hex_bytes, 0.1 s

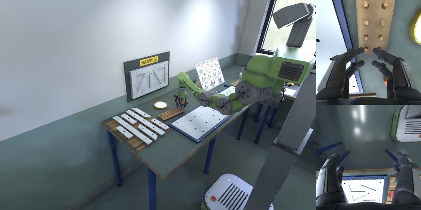R 980 680 1297, 0 100 0, -74 0 -67, 126, tips 18 -74 147, 18 74 147, -18 74 147, -18 -74 147. L 190 746 1234, 0 100 0, -58 0 81, 19, tips 18 18 147, 18 -17 147, -18 -17 147, -18 17 147. Base. Camera 809, 0 51 86, 100 0 0

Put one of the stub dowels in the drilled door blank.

8008008008008008000008008008008008008008008008008008008007DE7E2852800800800D92800800800800800800800800800800800800800800800
